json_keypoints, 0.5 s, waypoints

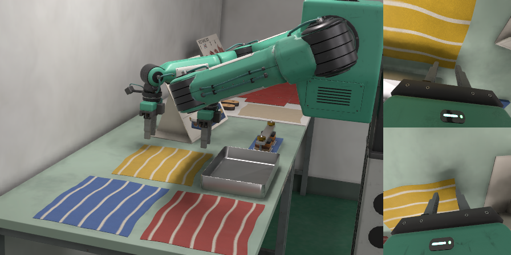R 653 -240 52, 0 1 -100, -1 -100 -1, 43. L 451 -236 49, 0 -1 -100, 0 -100 1, 44. Base. Camera 57 1608 614, 23 -94 -26, -97 -25 6
{"right": {"points": [652.3, -241.7, 171.7, 653.1, -208.8, 52.1, 652.4, -271.7, 51.3]}, "left": {"points": [451.1, -234.9, 168.5, 450.7, -267.4, 48.7, 450.4, -203.9, 48.3]}, "base": [0.0, 0.0, 0.000]}

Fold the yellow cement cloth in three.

{"right": {"points": [652.9, -241.9, 135.4, 653.8, -208.9, 15.8, 653.0, -271.9, 15.0]}, "left": {"points": [450.6, -235.6, 132.3, 450.5, -267.1, 12.3, 450.3, -203.5, 12.4]}, "base": [0.0, 0.1, 0.000]}
